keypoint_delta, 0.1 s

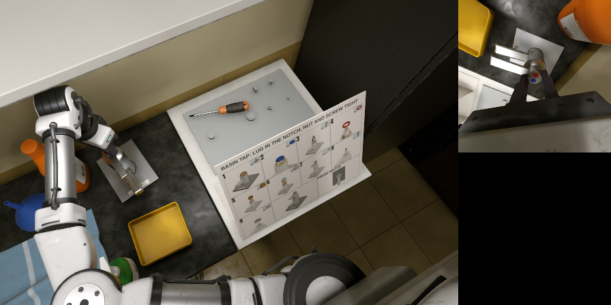R -331 699 300, 1 100 0, -94 1 33, 28. Base. Camera 871, -1 92 38, 100 1 0

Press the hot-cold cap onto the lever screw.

R500498500512500497491500505 B500500500
